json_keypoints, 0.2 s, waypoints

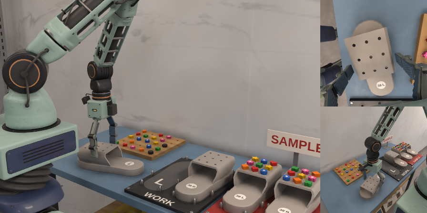R 336 55 70, 0 -1 -100, 96 26 -1, 115. Base. Camera -497 -849 536, 76 60 -25, 61 -79 -1
{"arm": {"points": [336.8, 55.3, 189.8, 271.4, 37.0, 70.2, 401.2, 72.3, 69.5]}, "base": [0.0, 0.0, 0.000]}

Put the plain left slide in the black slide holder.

{"arm": {"points": [336.3, 55.6, 179.8, 271.3, 37.1, 60.0, 401.3, 72.1, 59.7]}, "base": [-0.2, 0.2, 0.000]}
